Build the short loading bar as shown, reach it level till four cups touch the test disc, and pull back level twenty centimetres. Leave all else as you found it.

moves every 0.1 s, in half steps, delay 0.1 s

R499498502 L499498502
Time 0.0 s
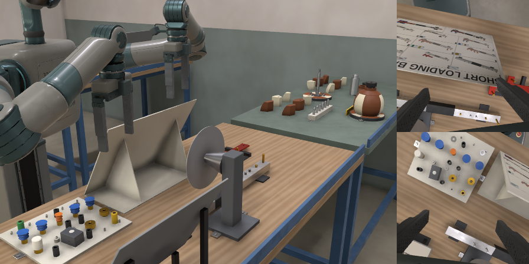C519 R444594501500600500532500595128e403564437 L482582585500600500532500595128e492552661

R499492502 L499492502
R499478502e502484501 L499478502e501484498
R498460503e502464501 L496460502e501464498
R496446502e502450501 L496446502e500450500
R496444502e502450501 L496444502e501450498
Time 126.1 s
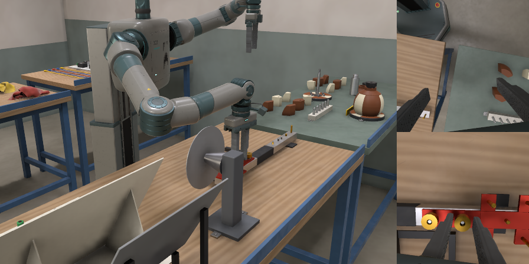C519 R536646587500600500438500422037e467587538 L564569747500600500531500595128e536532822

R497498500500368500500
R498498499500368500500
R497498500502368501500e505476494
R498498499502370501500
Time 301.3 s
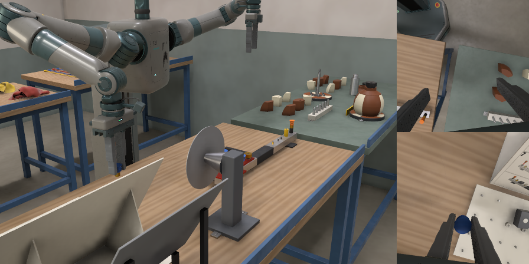C519 R442624521500600499453499412029e369520545 L564569747500600500531500595128e537532821

R625498594
R625496594
R625496594
R625496594
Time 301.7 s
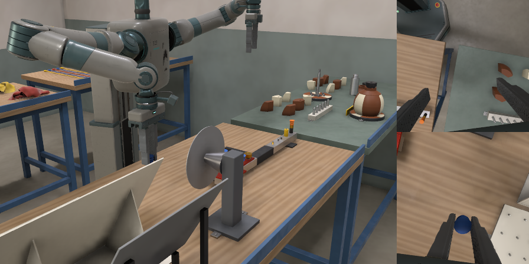C519 R464624537500600499454499411029e382532535 L564569747500600500531500595128e536532821

R625496594
R625496594e659642465
R625496594
R620498590500498500500
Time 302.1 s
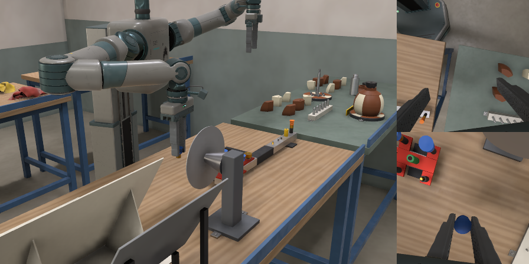C519 R486623553500600500454500411029e405556526 L564569747500600500532500595128e536532821

R605512579
R582528564
R550536540
R523534520
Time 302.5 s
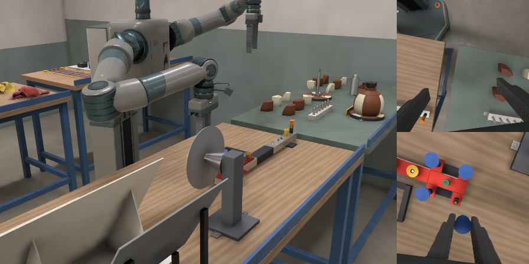C519 R505625567499600500454500411029e432573526 L564569747500600500532500595128e536532821

R505522506
hold
hold
hold
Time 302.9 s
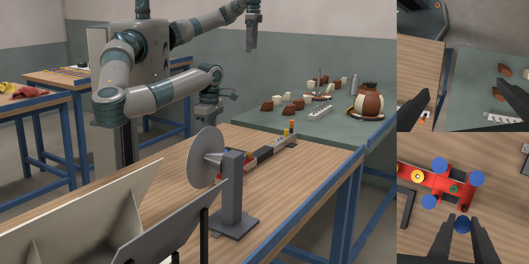C519 R508630569500600500454500411029e436577527 L564569747500600500531500595128e536532822

R505510496
R510520493
R510526493
R508526493
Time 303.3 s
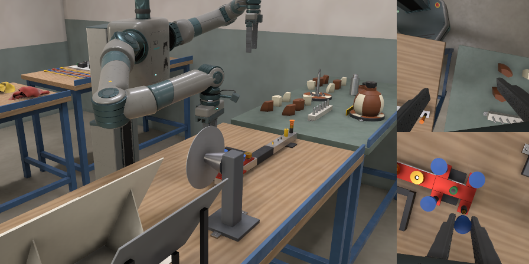C519 R509631569500600500454500411029e436578527 L564569747500600500531500595128e536532822

R502524497
R500522497
R497522500
R497520500
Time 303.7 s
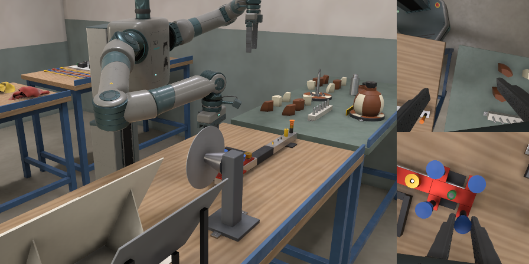C519 R510636568500600500454500411029e436579528 L564569747500600500531500595128e536532822

R497522500
R500518500
hold
hold
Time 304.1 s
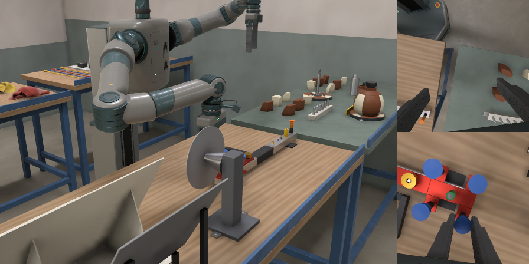C519 R510639568500600500454500411029e435580528 L564569747500600500532500595128e536532821

hold
hold
R500506500
R500502500
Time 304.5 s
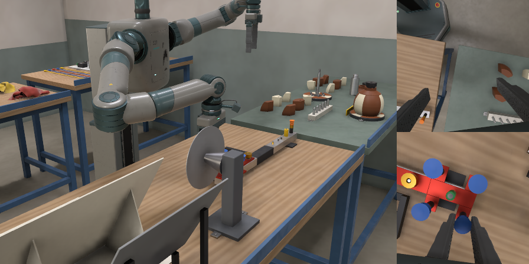C519 R510639568500600500454500411029e435581528 L564569747500600500532500595128e536532821

R500500500
R500496500
hold
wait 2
R500496500501500498522
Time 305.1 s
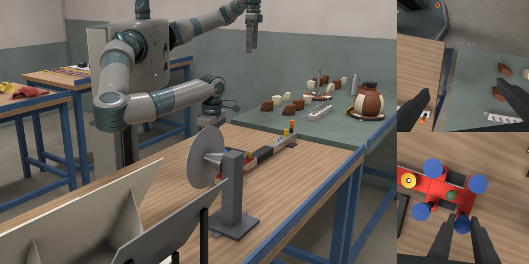C519 R510639568500600500454500411029e436581528 L564569747500600500532500595128e536532821

hold
hold
hold
R497490500
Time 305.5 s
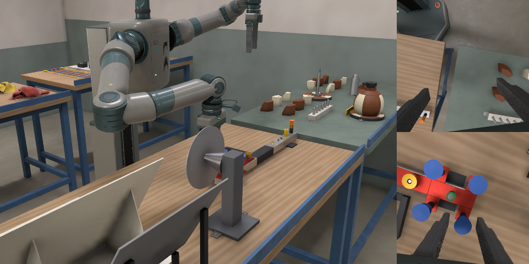C519 R510639568500600500455500411051e435580528 L564569747500600500531500595128e536532822

R497474500
R497452500
R497432500
R479428484500500500493
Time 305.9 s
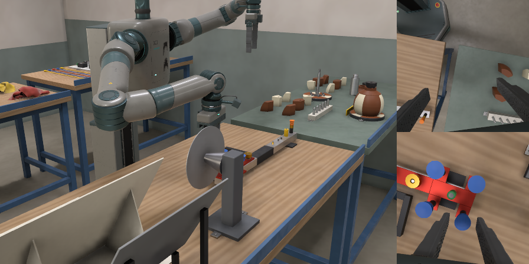C519 R510634568500600500454501411051e435579528 L564569747500600500531500595128e536532822

R449442454
R415466423
R392490404500502500500
R382504394
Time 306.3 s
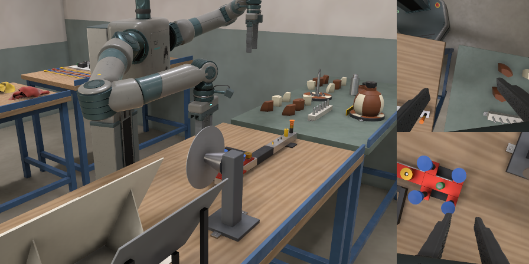C519 R501625559500600500454500411044e427571525 L564569747500600500532500595128e536532822

R382510391
R382512391
R382512391
R380512390e397390540
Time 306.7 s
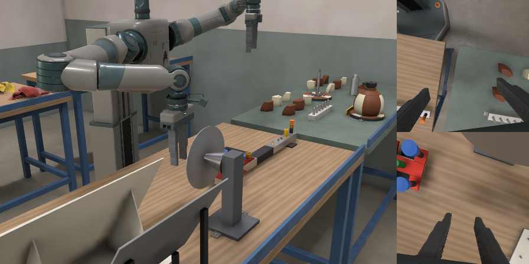C519 R481627540500600501454501411044e400551527 L564569747500600500531500595128e536532821

R380512390
R379512391
R379512391499502502500
R379512391
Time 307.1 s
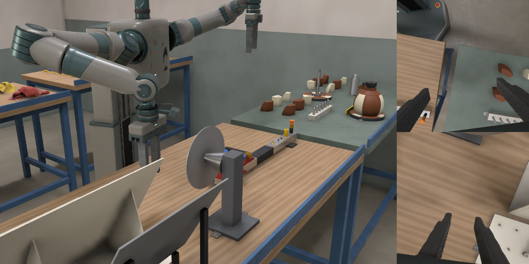C519 R460630522501600501454501411044e383533534 L564569747500600500531500595128e536532821

R382512391
R382512391e466476525
R382512391498502499500e471490518
R379514391e478500513
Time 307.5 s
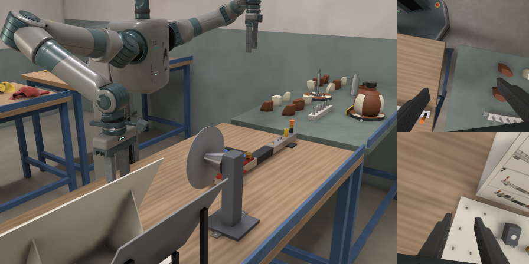C519 R440632502500600501453501412044e376525540 L564569747500600500531500595128e536532821

R379514391e485508506
R391524403e494520498
R412540421
R441550448
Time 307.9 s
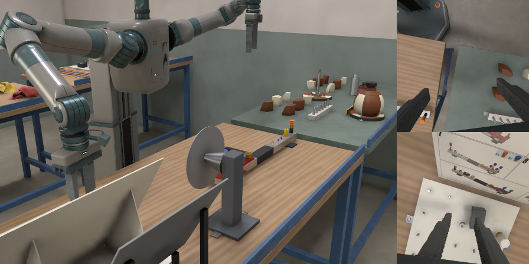C519 R420636484501600501452501412044e372526541 L564569747500600500531500595128e536532821

R468550473
R487536490
hold
hold
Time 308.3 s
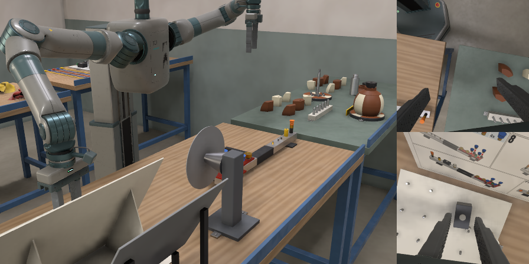C519 R414644479501600501452501412044e374531539 L564569747500600500531500595128e536532821

hold
hold
hold
R499512502
R500524503
